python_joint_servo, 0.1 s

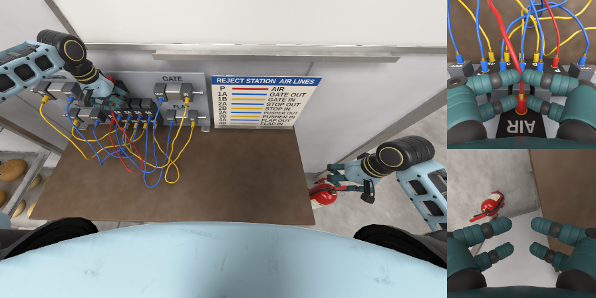R joints -38 51 25 131 55 -95 -55, 288 -386 131, 0 0 -100, 29 96 0, 20, tips 19 -18 109, 19 18 109, -19 18 109, -19 -18 109. L joints 90 63 -99 81 91 -79 -71, 523 400 214, 4 0 -100, -1 100 0, 0, tips 19 7 107, 19 -8 107, -19 -11 107, -19 12 107. Torso joints 835. Base. Head 1 62. Camera 115 2 676, 47 1 -88, 2 -100 0
right.servo_j([-0.663, 0.890, 0.438, 2.279, 0.962, -1.666, -0.966])
right.gripper.move(0.020)
right.move_thumb(0.019, -0.018, 0.109)
right.move_index(0.019, 0.018, 0.109)
right.move_middle(-0.019, 0.018, 0.109)
right.move_ring(-0.019, -0.018, 0.109)
left.servo_j([1.578, 1.097, -1.731, 1.417, 1.587, -1.385, -1.239])
left.gripper.move(0.000)
left.move_thumb(0.019, 0.007, 0.107)
left.move_index(0.019, -0.008, 0.107)
left.move_middle(-0.019, -0.011, 0.107)
left.move_ring(-0.019, 0.012, 0.107)
torso.move(0.835)
base.move(0.000, 0.000, 0.000)
head.move(0.022, 1.079)

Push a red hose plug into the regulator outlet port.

right.servo_j([-0.660, 0.892, 0.435, 2.277, 0.963, -1.666, -0.965])
left.servo_j([1.575, 1.087, -1.732, 1.404, 1.591, -1.389, -1.242])
left.move_thumb(0.019, 0.006, 0.104)
left.move_index(0.019, -0.003, 0.102)
left.move_middle(-0.019, -0.005, 0.102)
left.move_ring(-0.019, 0.005, 0.102)
